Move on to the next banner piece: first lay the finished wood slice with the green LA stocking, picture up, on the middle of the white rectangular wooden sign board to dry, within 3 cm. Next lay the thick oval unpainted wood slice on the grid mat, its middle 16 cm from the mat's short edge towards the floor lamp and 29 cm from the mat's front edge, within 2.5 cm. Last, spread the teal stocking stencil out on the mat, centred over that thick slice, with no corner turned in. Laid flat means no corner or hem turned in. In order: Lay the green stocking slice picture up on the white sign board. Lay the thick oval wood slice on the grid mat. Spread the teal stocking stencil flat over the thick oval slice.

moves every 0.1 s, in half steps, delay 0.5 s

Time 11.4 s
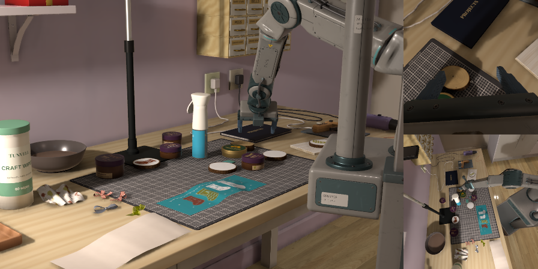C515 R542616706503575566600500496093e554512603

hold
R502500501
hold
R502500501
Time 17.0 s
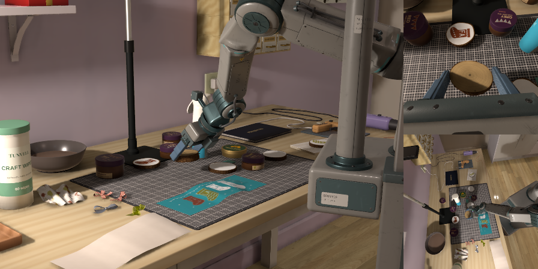C515 R487617638448574543564499577077e531512551

R500532500499500502516
R502514501
hold
hold
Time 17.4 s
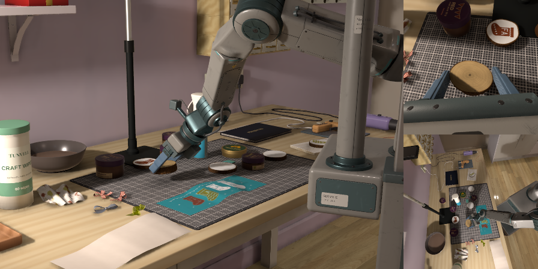C515 R473624624442574533548499587077e529520546

hold
hold
R502484501
R503462499
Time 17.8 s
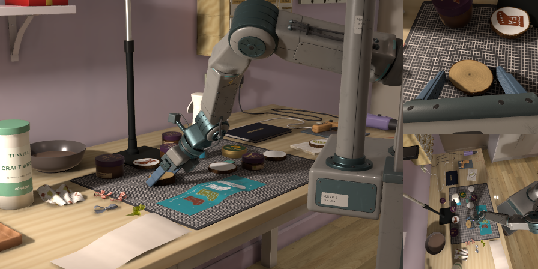C515 R473629624441574533548500588093e528524546

R510444493500498496500
R519444487503494488500e520438490
R532464479505488480500e520446490
R538488476507488475500e522450501
R527498484506492483500e518460517
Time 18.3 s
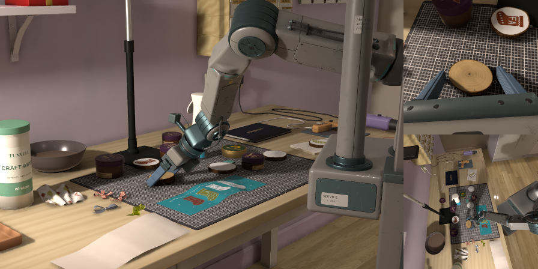C515 R473627624441574533548500588093e529520546

Re514470526
R503500499499498497460e514476533
R518500489501494487460e518468528
R539502474505488476460e524460520
